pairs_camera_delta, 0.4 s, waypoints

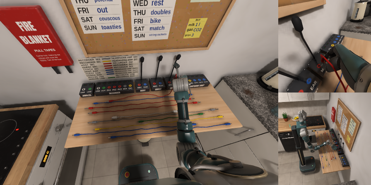R 253 -94 725, -26 -7 96, 93 -27 23, 2, tips 15 35 125, 16 59 126, 7 45 63, -10 43 57, -22 42 52. Base. Head -7 52. Camera 1546, 0 -62 -78

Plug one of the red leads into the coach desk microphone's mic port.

position x=-8 y=-13 z=+14 rotation rx=+1.7 ry=+1.1 rz=-0.9 grip=-2 thumb thumb_x=+1 thumb_y=+16 thumb_z=-5 index index_x=+2 index_y=-17 index_z=-6 middle middle_x=+0 middle_y=+0 middle_z=+0 ring ring_x=+0 ring_y=+0 ring_z=-1 little little_x=+0 little_y=+0 little_z=+0 | base forward=+0 left=+0 turn_left=+0.0
